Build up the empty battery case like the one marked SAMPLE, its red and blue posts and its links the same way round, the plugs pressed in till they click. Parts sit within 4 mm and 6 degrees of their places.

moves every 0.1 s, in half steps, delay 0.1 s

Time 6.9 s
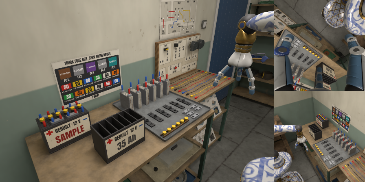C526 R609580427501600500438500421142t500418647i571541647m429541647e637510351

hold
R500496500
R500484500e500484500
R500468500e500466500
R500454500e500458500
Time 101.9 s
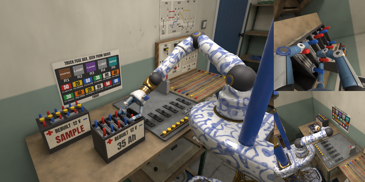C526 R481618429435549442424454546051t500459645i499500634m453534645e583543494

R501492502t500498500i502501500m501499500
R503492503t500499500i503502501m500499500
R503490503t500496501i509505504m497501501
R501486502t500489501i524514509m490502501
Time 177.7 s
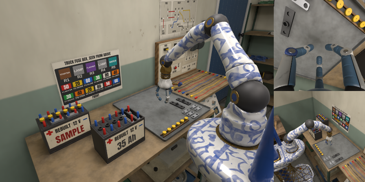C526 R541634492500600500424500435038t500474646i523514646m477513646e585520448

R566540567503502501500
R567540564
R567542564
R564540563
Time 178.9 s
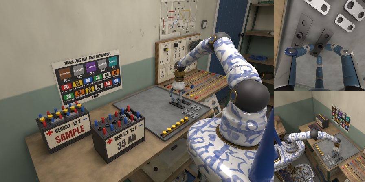C526 R568651519500600501423500436038t500474646i523514646m477513646e598541460

R502530495498500501500
R501534497
R500528500
R500516500
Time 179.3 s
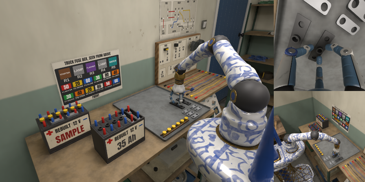C526 R569657518500600500423500436038t500474646i523514646m477513646e598544461

R500506500
Ri500500501
Rm500501501
Rt500502500i499500501m501500501
Rt500508501i494497501m506497501
Rt500511500i491495500m510495500
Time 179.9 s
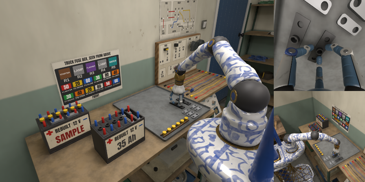C526 R568657518500600500423500436037t500474646i523513646m477513646e598545461

Rt500512500i495498500m511494500
Rt500506500i503502500m511494500
Rt500500499m504498500
Rt500506496i493496497m505496496
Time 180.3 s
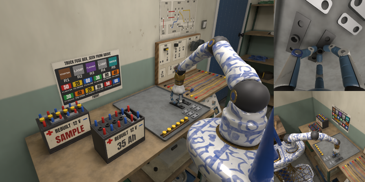C526 R568657519499600500423500436021t500484648i519511646m487508647e598545461

R503506497499500498500t500513493i483490492m510493492
Rt500518491i477487489m516490489
Rt500516492i482489491
hold
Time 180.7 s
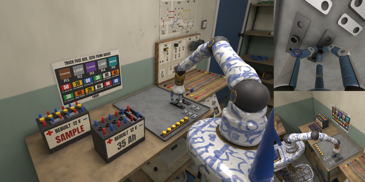C526 R569658518500600500423500436015t500486646i516509645m488507645e598545461

R500498500m515490490
R500494500
R500488500
R500480500
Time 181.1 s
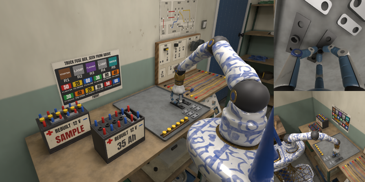C526 R569657518500600500423500436015t500486646i516509645m488506644e597545461

R500472500
R499464498
R495452494
R486442484i484488491m514490491
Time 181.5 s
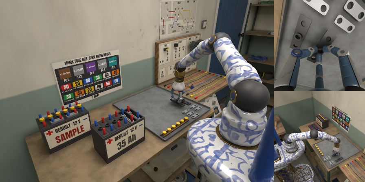C526 R568650518500600500423500436015t500486646i516509645m488506644e598541460

R466440465e496450478
R444444445
R432452434500500500500
R430458429
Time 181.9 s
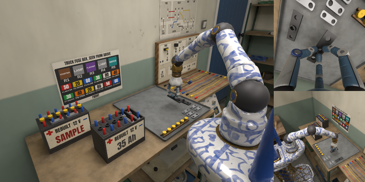C526 R559638509500600501423500436015t500486646i516509645m488506644e597530454

R430460429
R430460429499500503500
R430460429
R431460431500500500500
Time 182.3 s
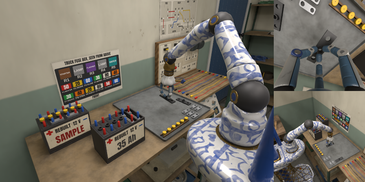C526 R544629494499600502423500436015t500486646i516509645m488506644e589518447

R428460430i484487490
R427458428
R431458431499498503500
R431460431m513490492
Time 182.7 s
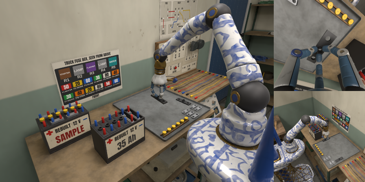C526 R528620479499600502423501436015t500486646i516509645m488506644e582510438

R430462429500500500500
R430462429
R430466429
R427474428501500502500
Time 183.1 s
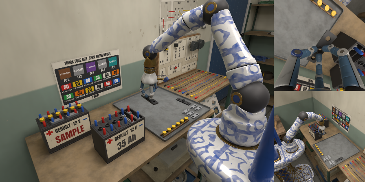C526 R513612463499600503423501436015t500485646i516509645m488506644e575505430

R426484426
R425490424e460506485
R424498425
R427504428501500502500
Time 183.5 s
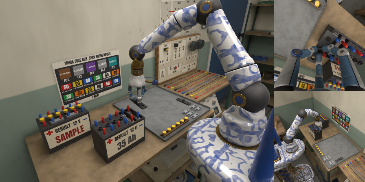C526 R496609447498600504423501436015t500485646i516509645m488505644e566504425

R438506438t499517491i485487490m512490492
R453506451
R476502476
R495500494
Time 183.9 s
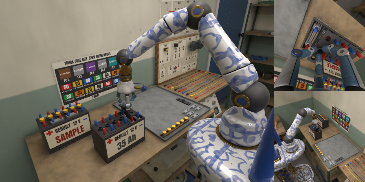C526 R484610435498600505423501436015t500485646i516508645m488505644e556507422

hold
hold
R499500503497496497500
R498500505494494492500
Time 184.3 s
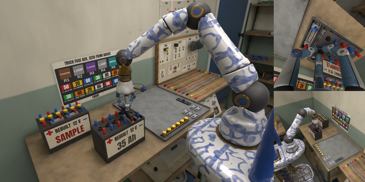C526 R484610435498600504424501435015t500485646i516508645m488505644e556508421

R496502506492492488500t499516491i485487490m511490493
R497502503493492490500
R499504503497496493500
R499508503
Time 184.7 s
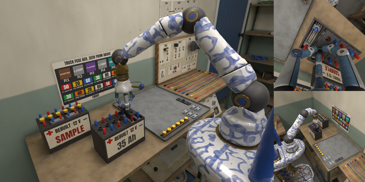C526 R483610436505600499427503431015t500485646i516508645m488505644e553512424

R498510501
R500512500
R502514499
R502514499
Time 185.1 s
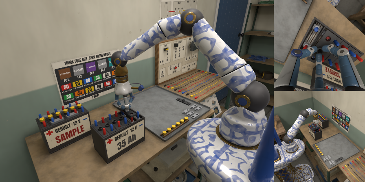C526 R483613436506600499427504431015t500485646i516508645m488505645e551513425

R500508500
R500502500
hold
hold
R500512500
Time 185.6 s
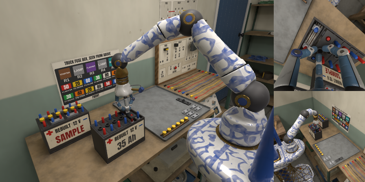C526 R483615436506600499427504431015t500485646i516508645m488505645e551514426

R500524500
R500526500
R500522500
R500518500t499517491i486486491m510490494
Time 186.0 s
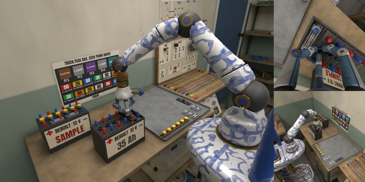C526 R483619436506600499427504431015t500485646i516508645m488505645e550516426

R501514502
R501508502
hold
hold
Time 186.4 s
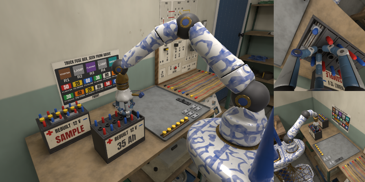C526 R483622436506600499427504431015t500485646i517508645m488505645e549517427

Rt500509496i492493496m505495497
Rt500501500i499500500m501500500
Rt500499500i501500500m499500500
Rt500498500i501501500m498501500
Rt500498500i502501500m498501500
Rt500497500i503501500m497501500
Rt500491500i507504500m492505501
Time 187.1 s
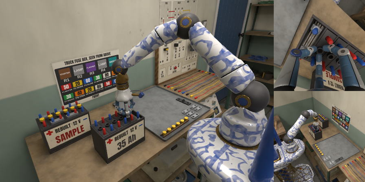C526 R483622436506600499427504431018t500484646i518509646m487506645e549517427

Rt500489500i508505501m490507502
Rt500488501i508506501m489508502
Rt500495501i504504501m490507503
R500494500501500502500t500501500m490506503
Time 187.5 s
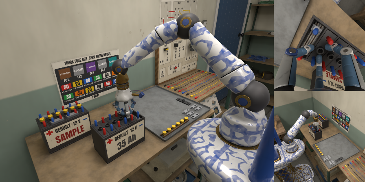C526 R484622436506600499427504431034t500474646i525513646m482510645e549517427

R500476500t500503500i501502501m491506503
R502460499502500504500i498499501m495503502
R502452499502500508500i496498500m503498500
R501460497502500508500i495497500m505497499
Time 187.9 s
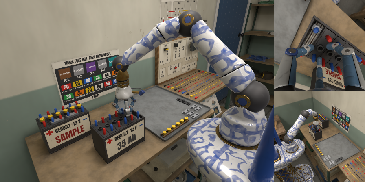C526 R483618436504600500427503432043t500474646i527516647m473516647e551514426

R500480500m506497499
hold
hold
hold
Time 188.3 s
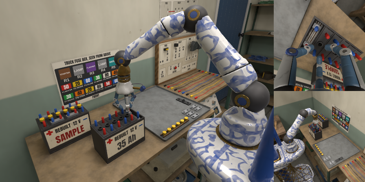C526 R483612436500600501427501432036t500475646i522513647m478513647e554510424

R520496519t500499500i501500500m499500500
R541494541
R563494559
R574498569500502500500
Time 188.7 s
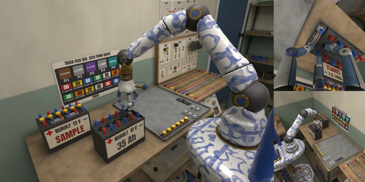C526 R488611440500600501427501431036t500474647i522513647m478513647e557509425

R576504575
R576510575e550498528
R574518574499502498500
R573526572
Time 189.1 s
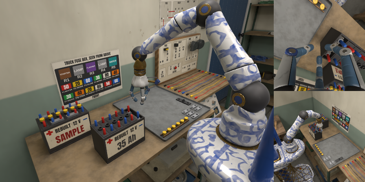C526 R504612456500600501427500432037t500474647i523513647m477513647e569507430

R575532571
R575536571500502500500
R573536572
R572536570
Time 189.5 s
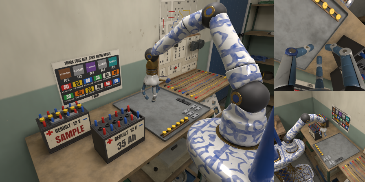C526 R521619471500600500426500433037t500474647i523513647m477513647e577509436

R571536568503502501500
R572538570
R572536570
R572536570
